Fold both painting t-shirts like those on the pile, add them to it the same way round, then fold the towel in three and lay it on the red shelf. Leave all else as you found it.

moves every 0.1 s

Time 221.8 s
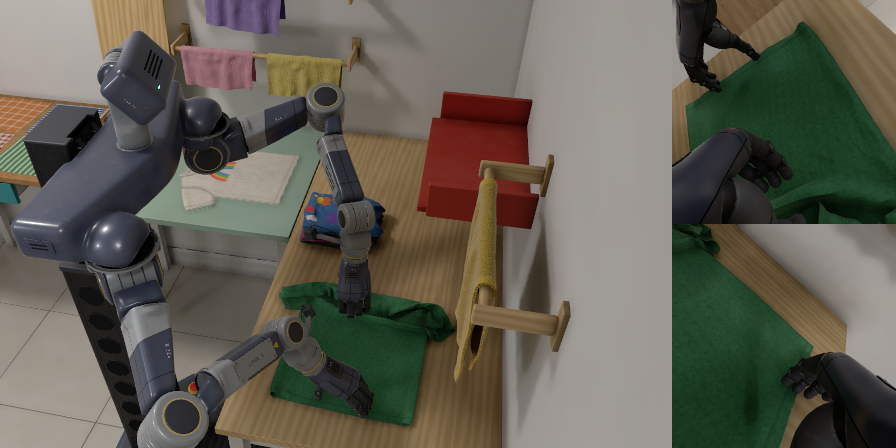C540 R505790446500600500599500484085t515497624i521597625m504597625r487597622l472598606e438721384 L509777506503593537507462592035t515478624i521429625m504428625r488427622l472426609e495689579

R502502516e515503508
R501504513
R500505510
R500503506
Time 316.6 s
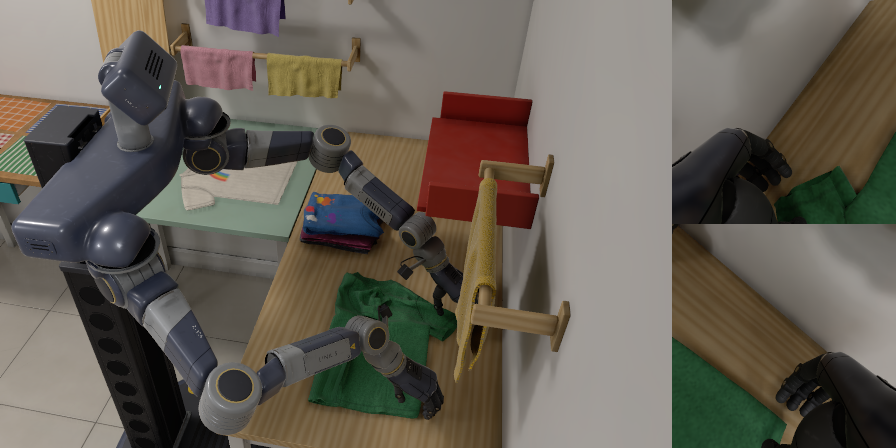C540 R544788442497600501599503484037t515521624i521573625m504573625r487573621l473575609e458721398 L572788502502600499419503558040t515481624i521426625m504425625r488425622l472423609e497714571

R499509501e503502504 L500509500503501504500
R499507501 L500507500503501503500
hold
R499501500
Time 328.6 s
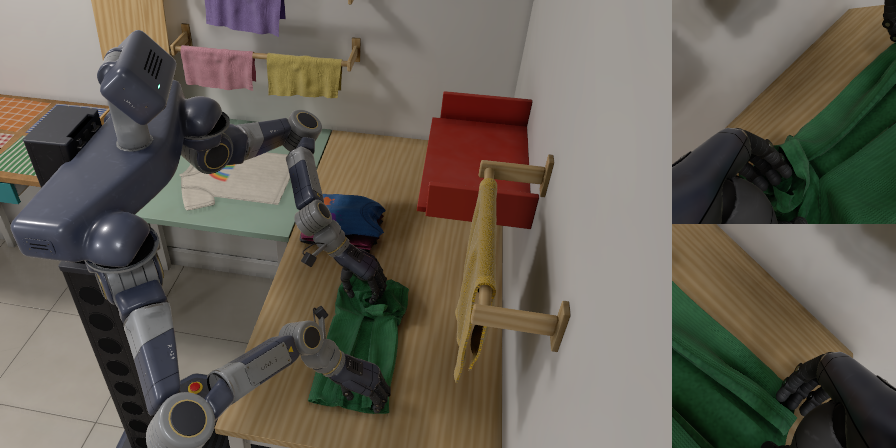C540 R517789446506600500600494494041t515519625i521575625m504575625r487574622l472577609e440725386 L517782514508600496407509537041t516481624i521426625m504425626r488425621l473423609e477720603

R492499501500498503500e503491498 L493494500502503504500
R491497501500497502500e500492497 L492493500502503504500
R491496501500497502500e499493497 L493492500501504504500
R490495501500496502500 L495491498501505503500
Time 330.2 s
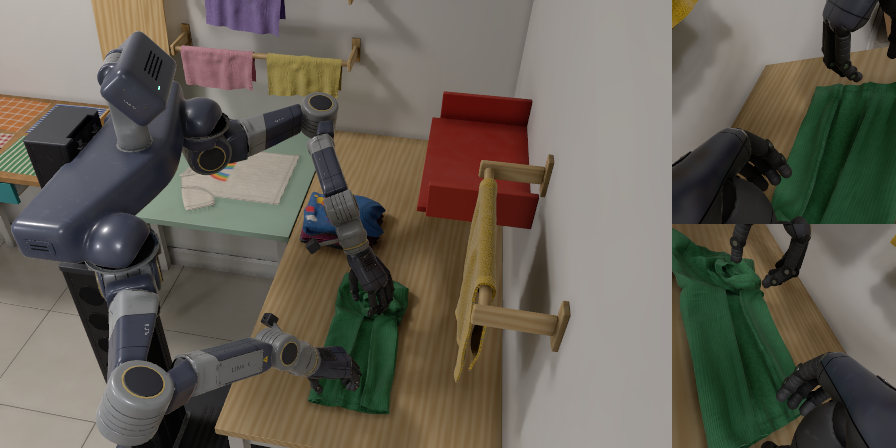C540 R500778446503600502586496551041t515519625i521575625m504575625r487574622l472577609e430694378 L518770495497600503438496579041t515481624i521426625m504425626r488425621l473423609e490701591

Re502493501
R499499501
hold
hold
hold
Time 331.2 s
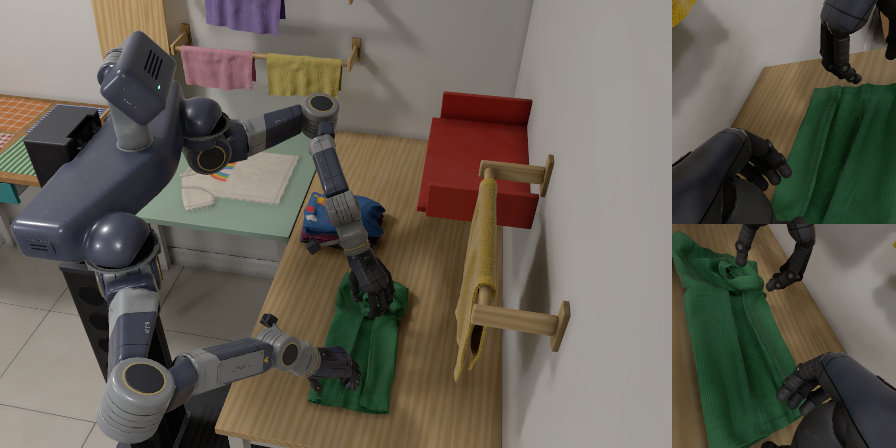C540 R499778447503600502586496551041t515519625i521575625m504575625r487574622l472577609e430693378 L518770495497600503439496579041t515481624i521426625m504425626r488425621l473423609e490701590

R497499501501497499500 L501500494500503500500
R496499501501494499500 L502500487500505500500
R495500500500492500500 L502500483500506499500
R495500500500491500500e508481506 L503500483501507499500
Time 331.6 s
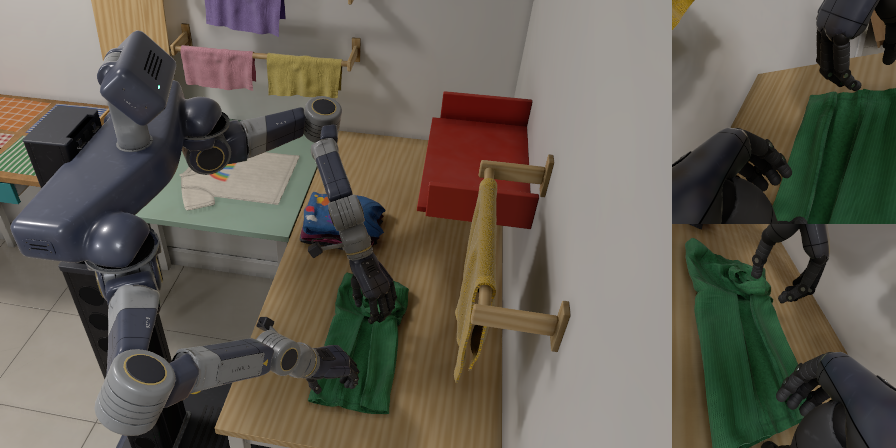C540 R498778447503600503581495558041t515519625i521575625m504575625r487574622l472577609e432687379 L519770490497600503444496583041t515481624i521426625m504425626r488425621l473423609e492702586

R495500500500491500500e502491502 L503500481501507500500
R495500500500490499500 L503501478500508500500
R495499501500488499500 L503502475500509500500
R494499502500487500500 L502502474500510500500e508506475
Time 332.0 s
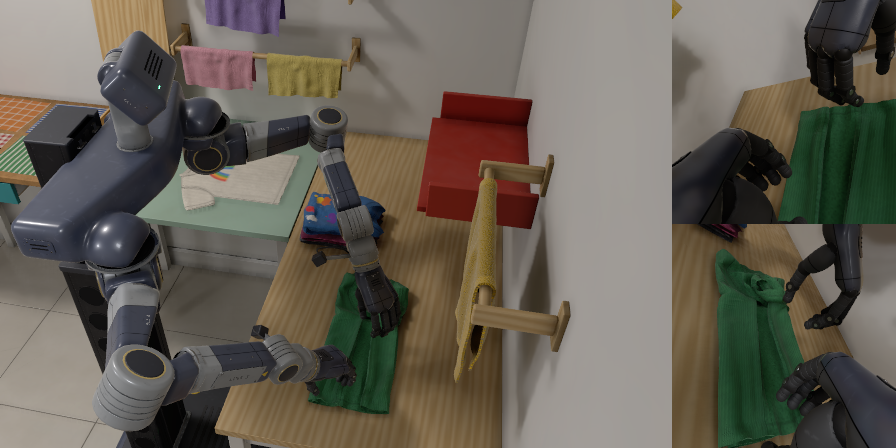C540 R497778447504600504571495570041t515519625i521575625m504575625r487574622l472577609e430688378 L521771480498600505455495589041t515481624i521426625m504425626r488425621l473423609e496704577

R494500502500486500500 L502503472500510500500e507506474
R495500501500486499500 L503504471500510499500e507507470
R496501501500485499500 L502505471500511499500e505510471
R496501502501485500500 L502505471500510500500e503512471
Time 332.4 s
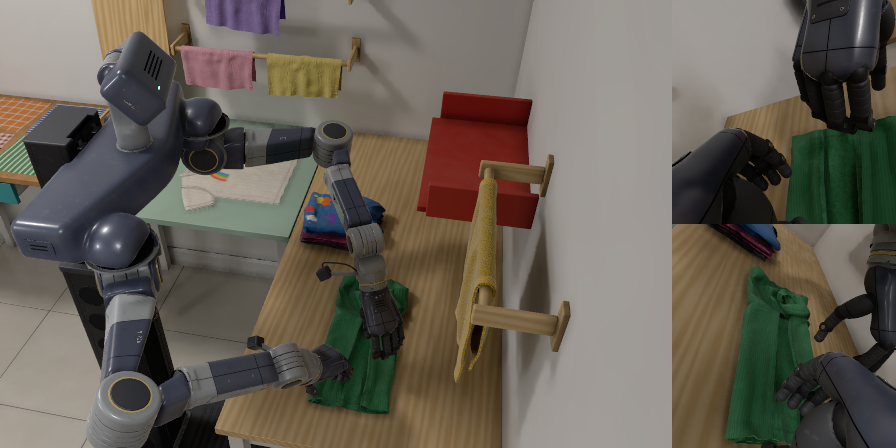C540 R495778447503600505554494584041t515519625i521575625m504575625r487574622l472577609e425700376 L522773467499600505470495595041t515481624i521426625m504425626r488425621l473423609e499707564

R497502502501486500500 L502507472500509500500e502511469
R497503503500487499500 L501509474500508500500
R498504503500488500500 L500509476500508500500
R498504503500489500500 L500509478499507499500
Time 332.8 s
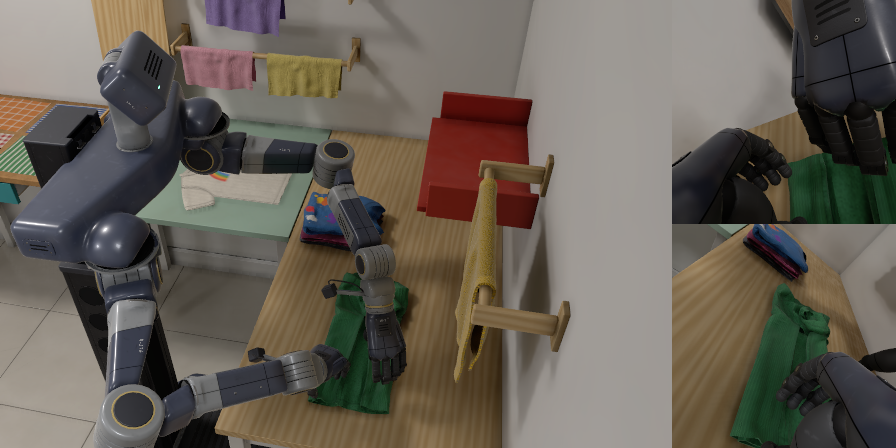C540 R494779448502600506536493593041t515519625i521575625m504575625r487574622l472577609e426707377 L523777455499600506483494598041t515481624i521426625m504425626r488425621l473423609e499712551

R498504503500490500500 L500509481499506499500
R499503503500491500500e509505503 L500508483500506500500
R499503502500492500500 L499508485500505500500
R499503502500493500500 L499507487500504500500
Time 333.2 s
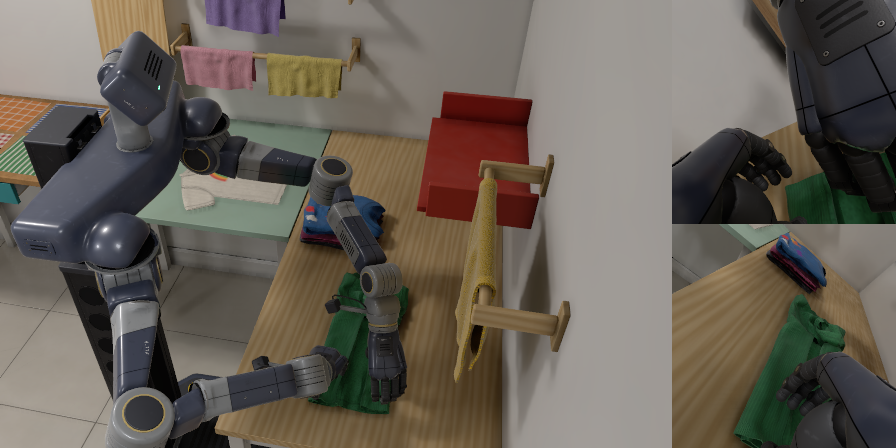C540 R493781448501600507523493597041t515519625i521575625m504575625r487574622l472577609e429710378 L523781446500600506492494599041t515481624i521426625m504425626r488425621l473423609e497716541

R499502502 L499504493
hold
L499498501499500499500
hold
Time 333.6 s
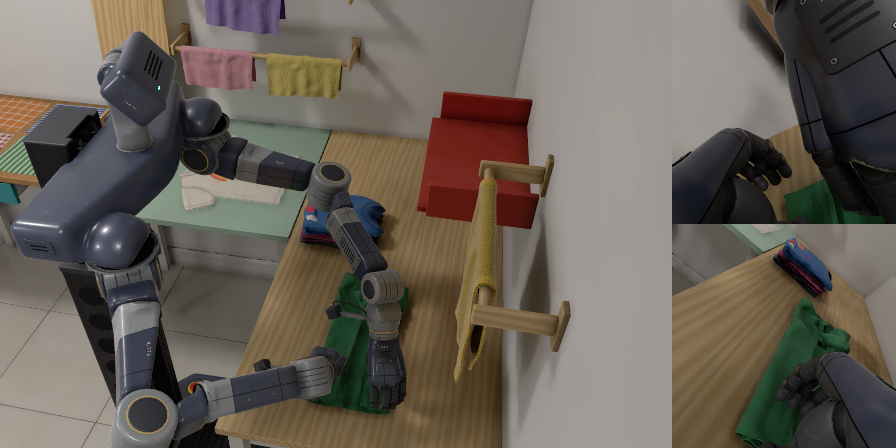C540 R493782449501600507520493598041t515519625i521575625m504575625r487574622l472577609e429711378 L523782444500600506494494600041t515481624i521426625m504425626r488425621l473423609e497717539

hold
hold
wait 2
L500498502
hold
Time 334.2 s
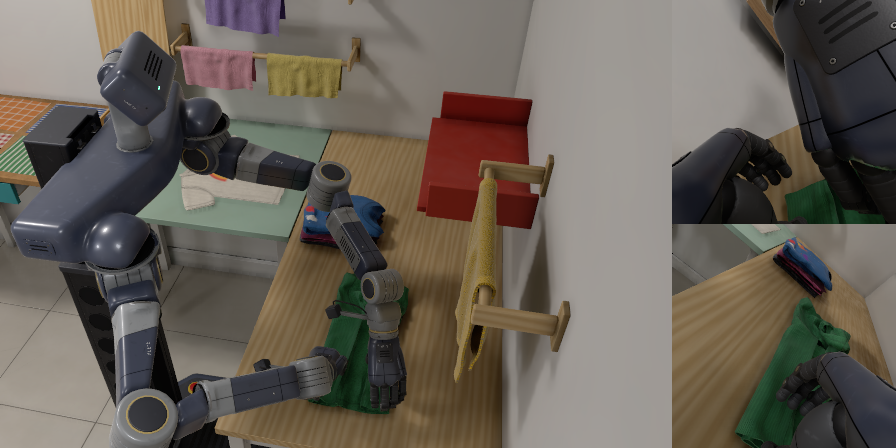C540 R493782449501600507520493598041t515519625i521575625m504575625r487574622l472577609e429711378 L524782444500600506494494600041t515481624i521426625m504425626r488425621l473423609e497717539

hold
hold
R499503501 L499503501
R499507501499500499500 L498507500
R499510501 L498510500e498504496
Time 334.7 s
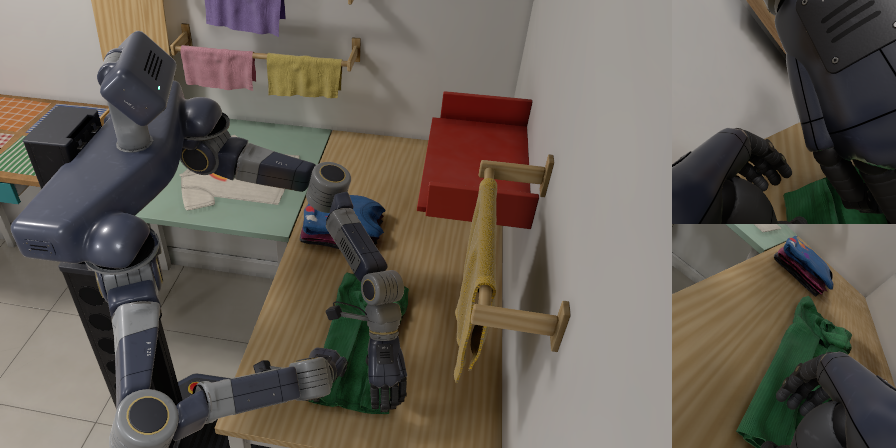C540 R493784449501600507520493598041t515519625i521575625m504575625r487574622l472577609e429712378 L524783444500600506494494600041t515481624i521426625m504425626r488425621l473423609e496718538

R499511502 L498511501e499503495
R499512502 L498512501500500500500
R499512501 L498512500
R499510501 L499510500
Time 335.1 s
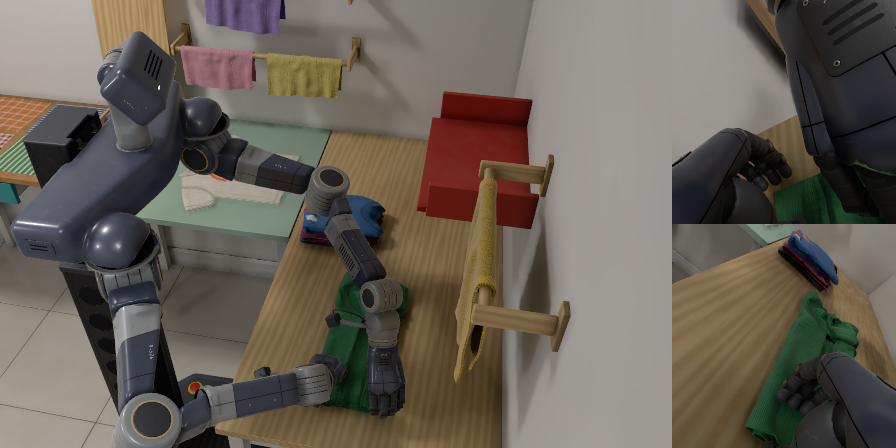C540 R493789449502600506520493598041t515519625i521575625m504575625r487574622l472577609e430715379 L523789444500600506494494600041t515481624i521426625m504425626r488425621l473423609e496720537

R500508501 L499508500
L499504501
hold
R499499501
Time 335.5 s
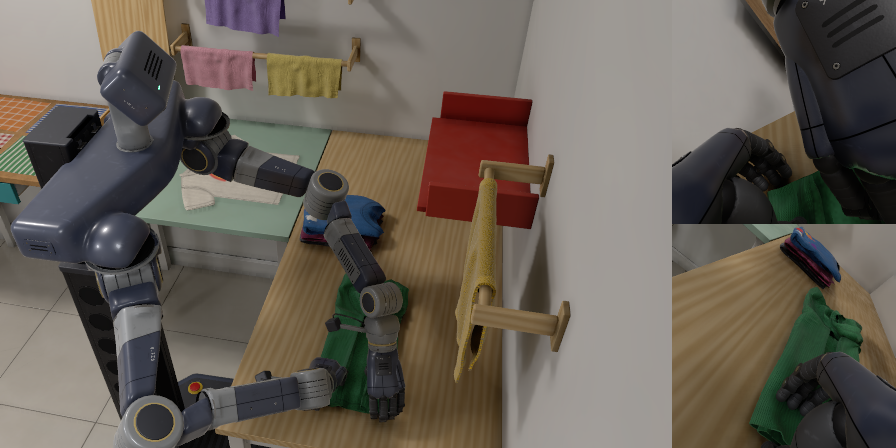C540 R493791449502600506520493598041t515519625i521575625m504575625r487574622l472577609e430717380 L523791443500600506494494600041t515481624i521426625m504425626r488425621l473423609e495721536

hold
R499500501
L499501501
R499501501 L499503501
L499503501
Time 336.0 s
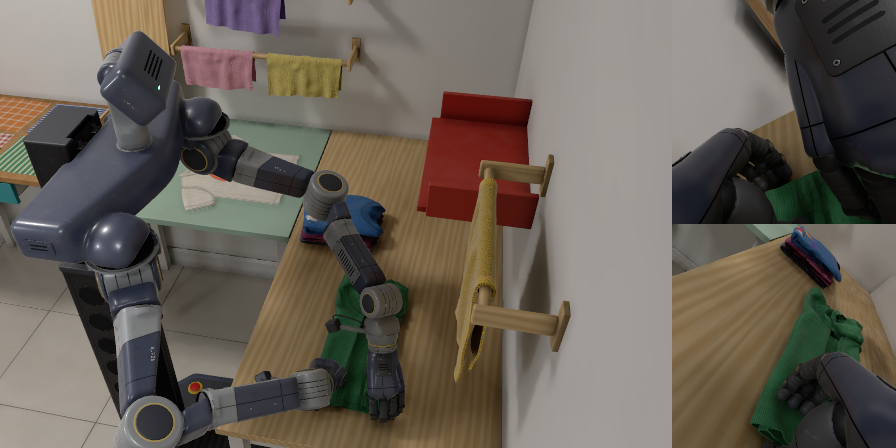C540 R493792449502600506520493598041t515519625i521575625m504575625r487574622l472577609e430717380 L523792443500600506494494600040t515481624i521426625m504425625r488425621l473423609e495722536

R499501501 L499503502
L499504502
hold
R500501501 Lt499499500
hold
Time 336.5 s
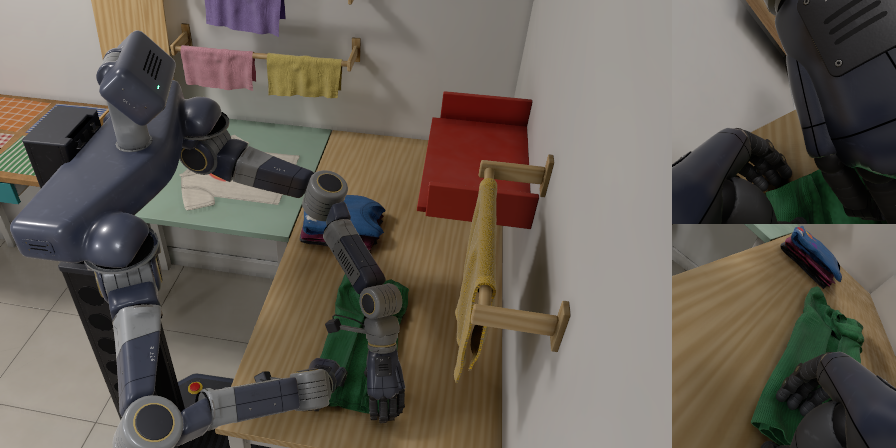C540 R493792449502600506520493598041t515519625i521575625m504574625r487574622l472577609e430718380 L523792443500600505494495600040t515481625i521426625m504426625r488425621l473423609e495722536

R500501501 L499504502i500499501
R500502501t500501500
Rm500500501
hold
Li501498500
hold
Li501497500
Rt499502499
Rt499505500i500496500m500495500r500495500l500496500 Lt500495500i500503501m500504500r500504500l500503500
R500501502r500494500l500495500 L498504504t500494500i500504500m500505500r500505500l500504500
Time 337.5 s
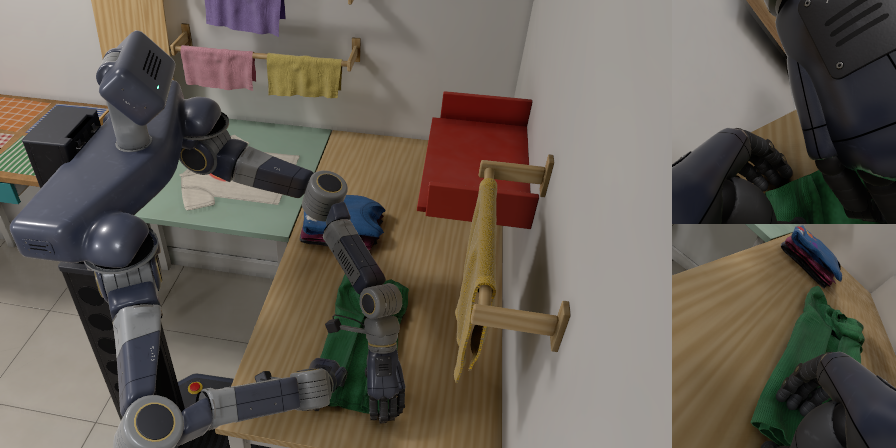C540 R493792449502600506520494598039t515519624i521574625m504573626r487573622l472576609e430718380 L523792443500600505493495600039t515481625i521427625m504426625r488426621l473423609e495722536

R500501503i500496500m500495500r500494500l500495500 L498504505502500500500i500505500m500505500l500504500
R500501504501499500500t500505500i500496500m500495500r500494500l500495500 L498505506t500495500i500507500m500505500r500505500l500504500
R500501504t500505500i500496500m500495500r500494500l500495500 L498504507503501501500t500495500m500505500r500505500l500504500
R500502504501500500500t500506500i500496500m500495500r500494500l500495500 L499504507t501495500i500507500m500505500r500505500l500504500
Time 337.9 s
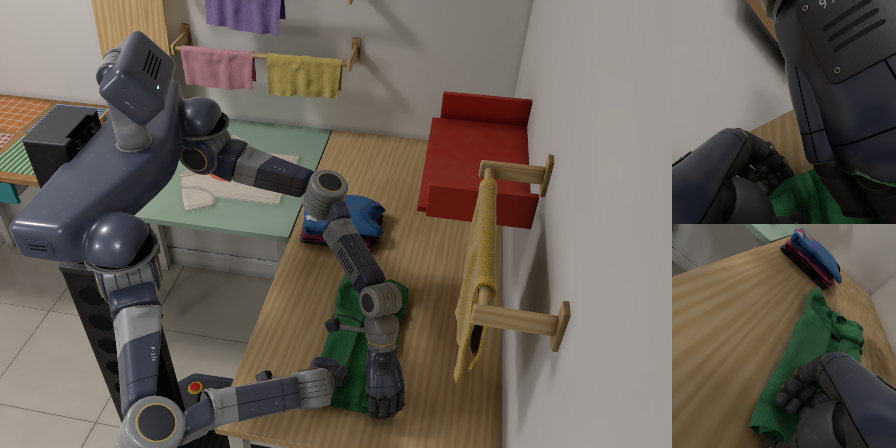C540 R493792450502600507519493598029t515524625i521568625m504567626r487565622l472569609e431718380 L523792444499600507494493600028t514475625i521430626m504433625r488432621l473429609e495722537

R500502504502500499500t500506500i500496500m500494500r500494499l500495500 L499505507502500500500t501495500i500508499m500505500r500505500l500505500
R500502504t500507499i500496500r500494499l500495500 L499505507502500500500t501495500i500509499m500505500r500505500l500505500
R500502505501500500500t500507499i500496500m500494499r500494500l500495500 L499504507503500500500t500495500m500505500r500505500l500505500
R500501505502500500500t500506499i500496500m500494499l500495500 L499504507t500495500i500506500m500506500r500505500l500505500
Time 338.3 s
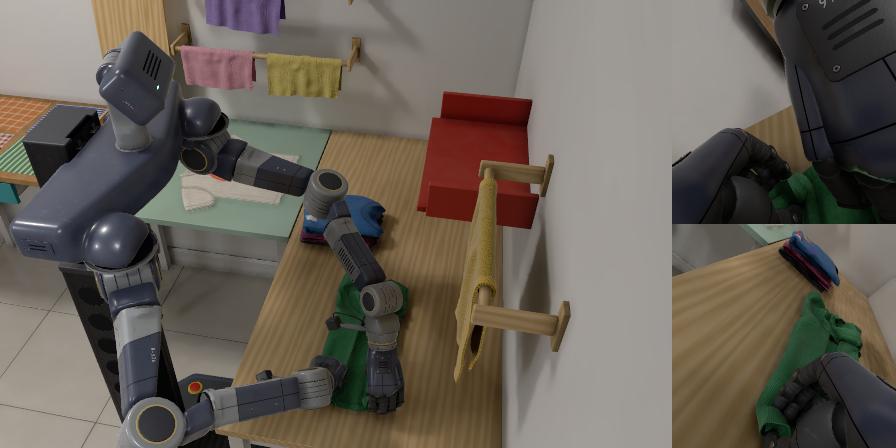C540 R494792451502600509519491598018t515529624i521563625m504561625r487558621l472563609e430719380 L523792446499600509494491599015t515468625i521438625m504439626r488438622l473435609e495721537

R500501504t500505500i500496500m500495500r500495500l501495500 L498504506502500500500t500495500i500505500m500506500r500505500l500505500
R500501504t500504500i500496500m500496500r500494500l501495500 L498504506t500495500i500506500m500506500r500505500l500505500
R500502505501500500500t500504500i500496500m500495500r500494500l500495500 L499504507502500500500t500495500i500506500m500506500r500505500l500506500
R500502505502500500500t500505500i500496500m500495500r500494500l500495500 L499504507502500500500t501495500i500507500m500506500r500505500l500506500
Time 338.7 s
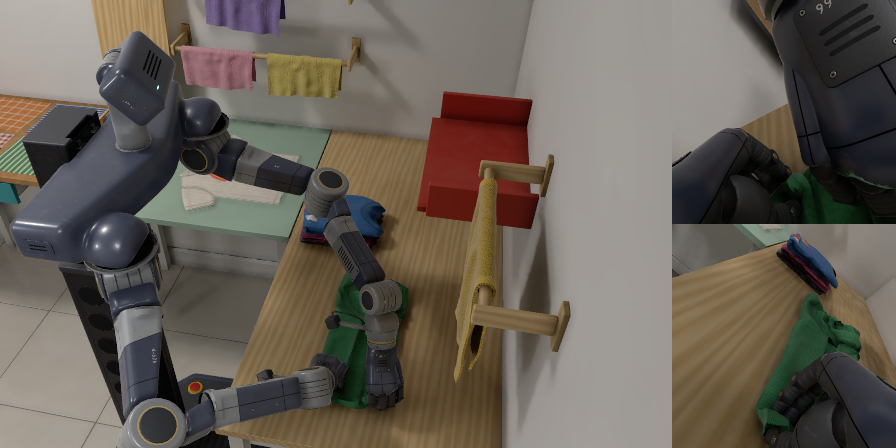C540 R494792453503599511519489598009t515532624i521557625m504555625r487551622l473556609e430721381 L523792447499599510493490599005t514464625i522443626m504444626r488445622l473441609e495721538

R500502504t500506500i500496500m500496500l500495500 L499504507502501500500t501494500i499508499m500507499r500505500l500506500
Rt500506500i500496500m500495500l500495500 Lt501492499i499509497m500508498r500505500l500506500
R499503502t500508499i500496500m500495500l500496500 L499504504t501488496i499509497m500506497r500505500l500506500
Rt500509499i500495500m500495500 Lt503474490i499515494m501509495
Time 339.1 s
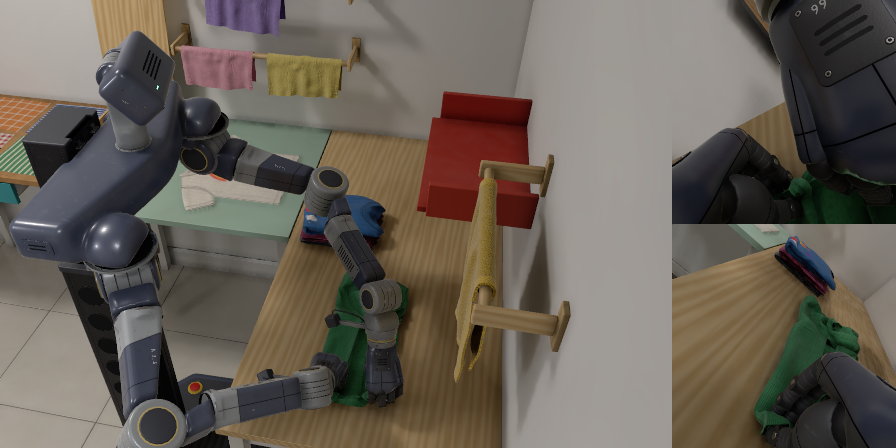C540 R494792454503599512519488597004t514534626i521554626m504551626r487548622l472550609e430721381 L523792448499599511494489599002t514464626i521446626m503448627r488451622l472449610e496721538

R499504502t501505498i500494499m500499499 Lt505463483i498521491m501512494
Rt501505498i500493498 Lt505461481i497522490m501513493
R499504501t502520494i499492497m500494497
Rt504533488i499487494m501490496 Li498523490
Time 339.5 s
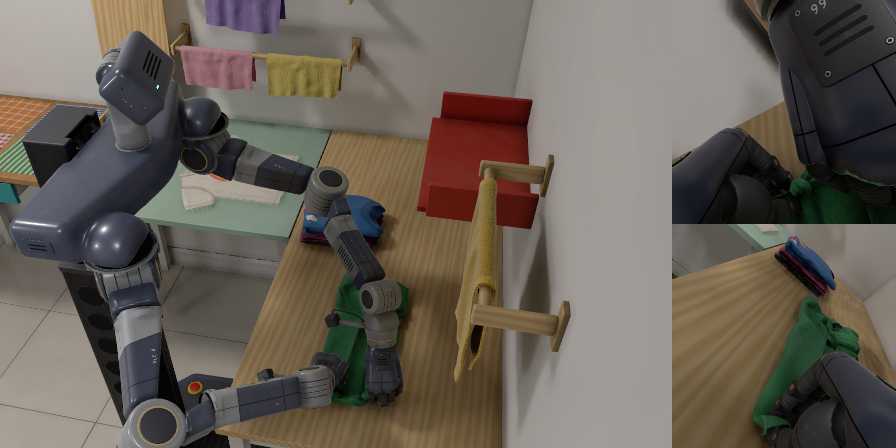C540 R494792454503599512519488597002t514534625i521550626m504551626r487547622l472549609e430721381 L523792448499599512494488599000t514463626i521447627m501448626r488453622l472451610e496721538

Rt505542481i498482491m501488494
Lt506461481
hold
hold
hold
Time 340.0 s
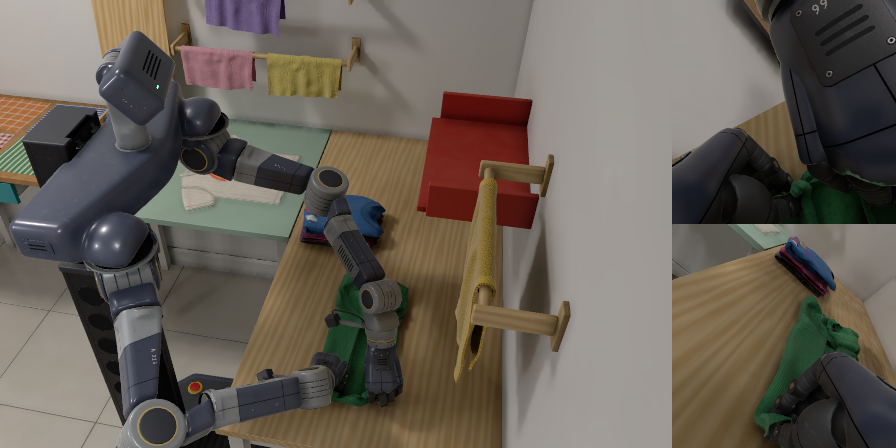C540 R494792454503599512519487597000t514537625i522552626m501550626r487547622l472549609e430722381 L523792448499599512494488599000t514463626i521447626m501448626r488453622l472451610e496721538

R498500495498501500500 L500500497498499500500
R497496489497501501500 L499497491495499500500
R497493488496500501500m504488494 L498494489493500499500
R497491491496500501500 L497490492493500499500
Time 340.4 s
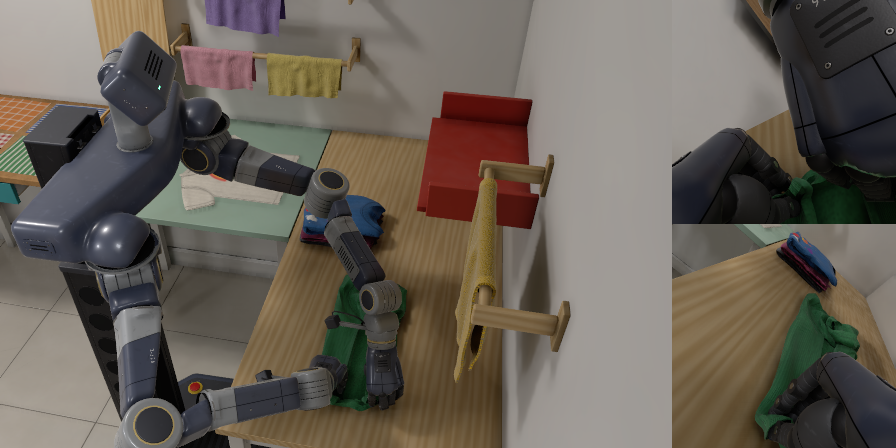C540 R494791450502600508519491598000t515537625i522552626m503551626r487547622l472549609e429719380 L523791445500600506494494600000t514463626i521447626m501448626r488453622l472451610e495722539

R497489497496501501500i497480491m502487494 L498488498493500499500
R498487502495500501500 L499487503492500500500
R500485505495500501500e514479501 L500485506491500500500
R501484508495500501500 L501484508491500499500
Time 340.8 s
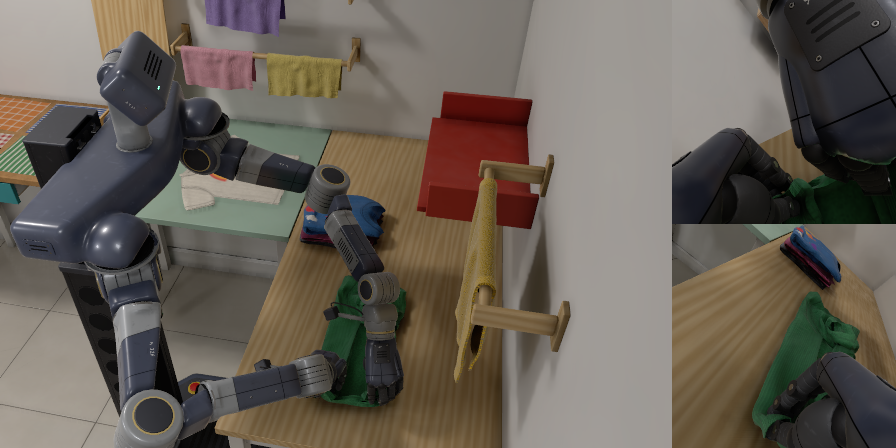C540 R493785449500600502520498598000t516537626i523551626m508551627r487547622l472549609e432711379 L522785444500600494494506600000t514463626i521447626m501448626r488453622l472451610e496723545

R500483509494500501500 L501483509491499499500
R500481512494500501500 L500482512491500499500e499504524
R502479516494500501500i496481491 L501480516490500499500e497505529
R503478521493500501500 L502479521489500500500e494510532
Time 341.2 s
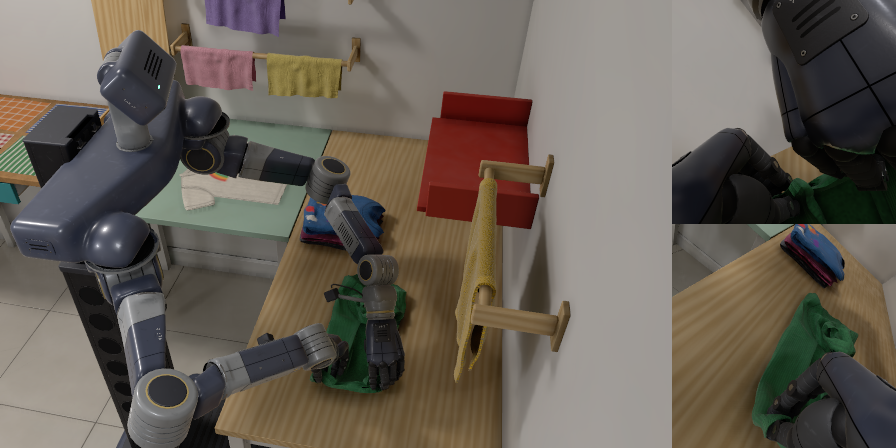C540 R494777454499600493520507598000t516537626i523551626m508551627r487547622l472549609e439701381 L523777449502598479493521598000t514462626i521447626m501448626r488453622l472451610e496725557

R504478526492500502500 L504478527488500500500e490514535
R505480527492500501500 L504480529489500499500e488515533
R503488518 L502488518493500499500
R499496507 L500496506
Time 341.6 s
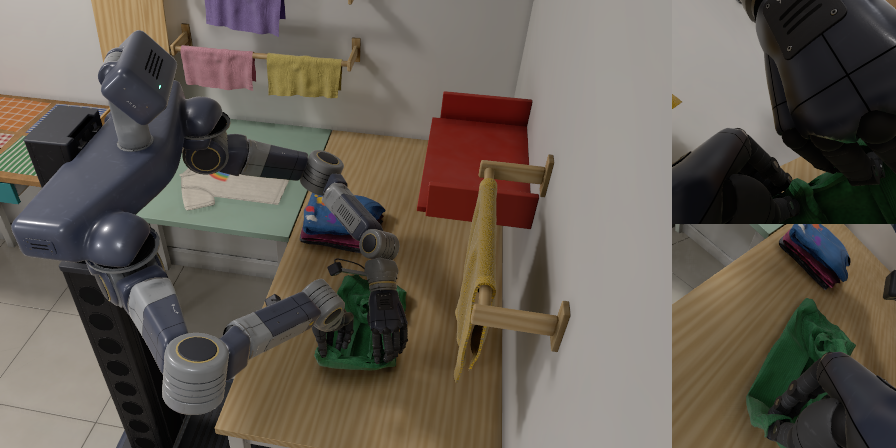C540 R496769464497598482520518596000t515537626i522552626m507551627r487547622l472549609e450690388 L525769459503594465494535593000t514462625i521447626m501448627r488453622l472451610e491730571

hold
R499500498 Li498524489
hold
hold
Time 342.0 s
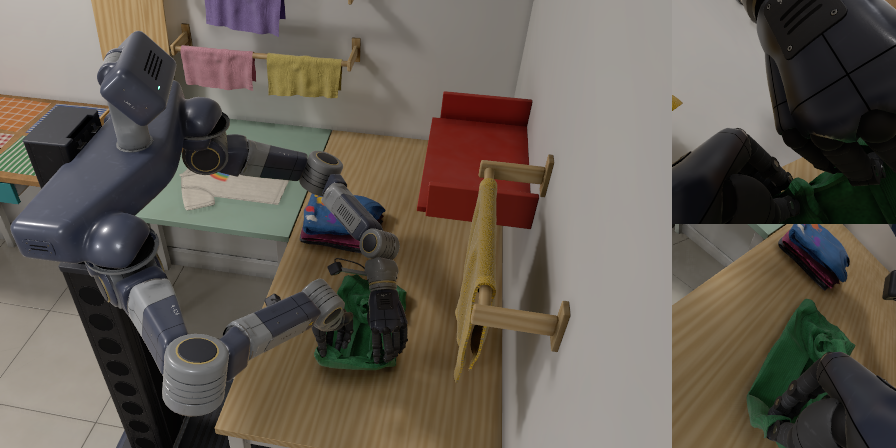C540 R496769463497598483520517596000t515537626i522552626m507551627r487547622l472549609e450691388 L525769458503594465494535593000t514462625i522446627m501448627r488453622l472451610e491730571

L499500501
hold
hold
hold
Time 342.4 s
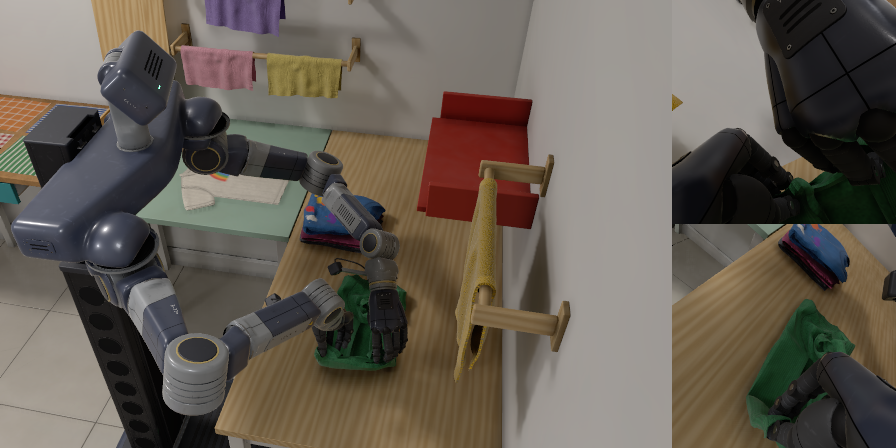C540 R496769463497598483520517596000t515537626i522552626m507551627r487547622l472549609e450691388 L525769458503594465494535593000t514462625i522446627m501448627r488453622l472451610e491730571

R502493514496500501500 L501494515496500500500
R504487529493500502500e530481528 L504487529492500500500
R506485538492500502500e534481535 L506486537491500500500
R507488539492500501500e532484538 L506488539492500499500i497524489
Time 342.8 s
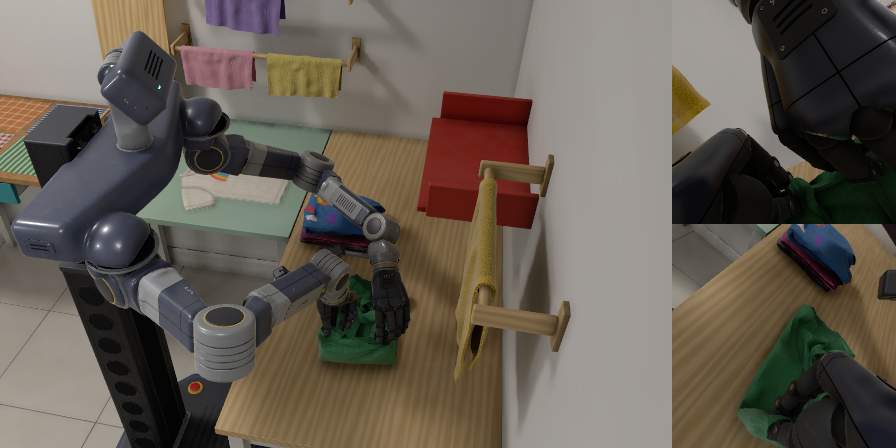C540 R498764475495596473519527594000t515537626i522552626m507551627r487547622l472549609e460684398 L528765470503589455494545589000t514462625i522446627m501448627r488453622l472451610e486735579

R507493537492500501500e530489540 L506493537493500499500
R506498536493500501500e528495542 L505498535495501500500
R506502536494500501500e525500542 L506502535496500500500
R506504535494500501500e521502541 L506504535497500500500
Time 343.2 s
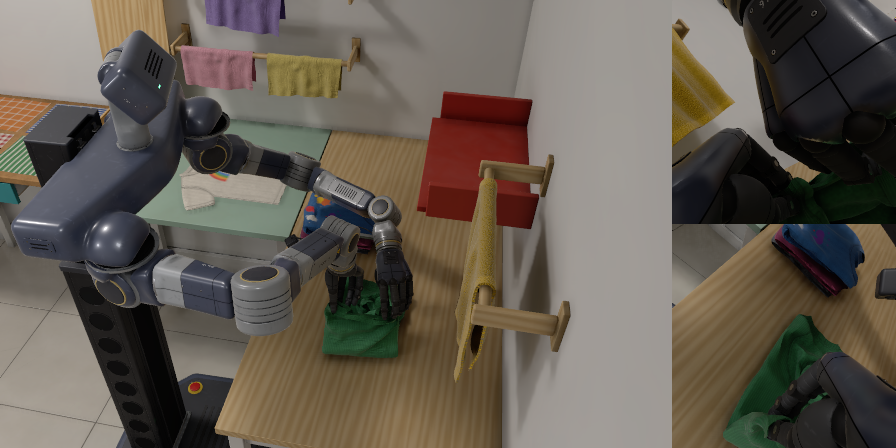C540 R502764491492593463518537591000t515537626i522552626m507551627r487547622l472549609e473681416 L531764486504586448494552585000t514461625i521446627m501448627r488453622l472451610e477741588

R505506534495500501500e518506540 L506506534498500500500
R505506533496500500500e515507539 L505507532498500500500
R505508530497500500500e512509536 L505508529
R504511527497500500500e509511532 L504510527
